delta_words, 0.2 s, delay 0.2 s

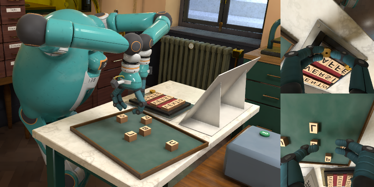R -15 439 1010, 0 100 0, -78 0 63, 38, tips 0 -28 129, 12 26 131, -12 26 131. L 31 488 1307, 1 100 0, 10 0 99, 15, tips 0 16 129, 12 -15 130, -12 -17 131. Base. Camera 523, 2 34 94, 100 -6 0

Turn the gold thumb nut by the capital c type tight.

R right 0t500500500i500500500m500500500 L down 1 near 1 ccw 15 open 5t500503500i500497500m500497500 B500500500
